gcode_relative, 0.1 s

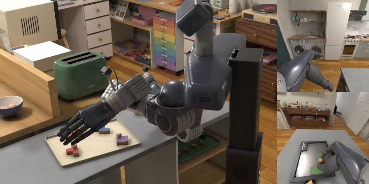R 350 -523 47, 31 -42 -85, -81 -58 -1, 10, tips 15 27 125, 16 62 126, 7 44 68, -10 42 60, -22 40 54. L 355 374 361, 68 1 -74, -23 -95 -22, 96, tips 15 12 123, 21 -106 124, 4 -106 125, -13 -107 122, -28 -104 102. Base. Camera -271 1467 1038, 32 -85 -41, -94 -33 -5

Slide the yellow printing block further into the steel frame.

T1 G91 G1 X7.7 Y4.5 Z12.7 A-0.2 B0.0 C5.8 S21.8
T1 M100 (index) -0.1 1.1 -0.5
T1 M100 (little) 0.0 0.0 1.1
